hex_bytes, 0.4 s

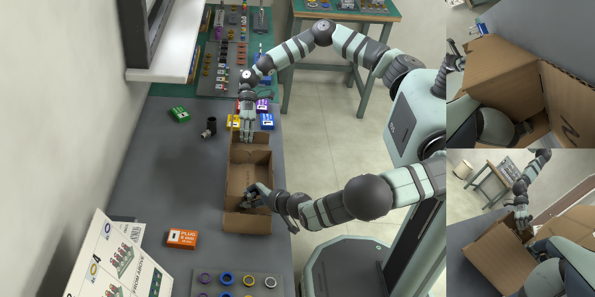R 115 868 1068, -2 94 -35, -9 -35 -93, 80, tips 12 -7 104, 18 86 105, 3 86 105, -11 85 103. L 80 898 793, -86 51 0, -1 -2 -100, 0, tips 13 -37 103, 14 -46 104, 6 -38 53, -8 -36 47. Base. Camera 936, 2 66 76, 100 -3 0

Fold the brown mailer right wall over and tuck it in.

7FB7BE86060980A80900080080080080080E8008008008007FF825801800800800800800800FFF800800800800800800800800800800800800800800800
